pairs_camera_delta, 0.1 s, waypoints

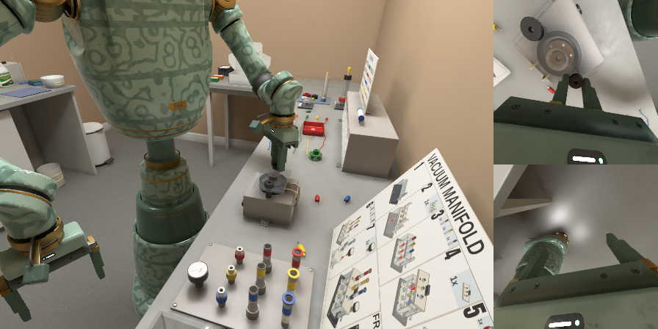R -333 231 492, -2 88 48, -71 33 -62, 110. L 89 0 764, -1 87 49, -39 -45 80, 25. Base. Camera 1282, 2 -88 -48

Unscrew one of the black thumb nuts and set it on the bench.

R: position x=+0 y=+1 z=+0 | L: position x=-2 y=+2 z=-2 rotation rx=+0.1 ry=-25.6 rz=-13.8 grip=-6 | base forward=+0 left=+0 turn_left=+0.0
